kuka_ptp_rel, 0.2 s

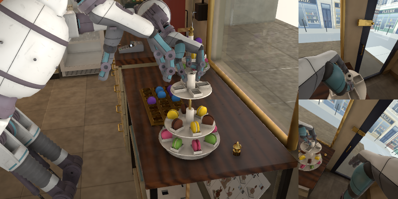R joints 56 79 23 114 86 -107 20, 503 -548 1302, -1 0 -100, 100 1 -1, 119, tips 21 -14 152, 30 130 154, 6 130 155. L joints 118 19 -79 110 53 -73 108, 683 -238 1147, 2 -57 -82, -100 -3 0, 10, tips 21 -36 153, 24 -76 155, 9 -55 79. Torso joints 428. Base. Camera 532 -1166 1563, 0 88 -47, 100 -2 -4

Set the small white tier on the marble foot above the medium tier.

R: PTP_REL {A1 -0.07, A2 -0.19, A3 0.23, A4 -0.04, A5 -0.11, A6 -0.19, A7 -0.11}
L: PTP_REL {A1 -0.37, A2 -0.07, A3 -0.18, A4 -0.01, A5 -0.48, A6 0.10, A7 0.06}
L: GRIP(0.0)
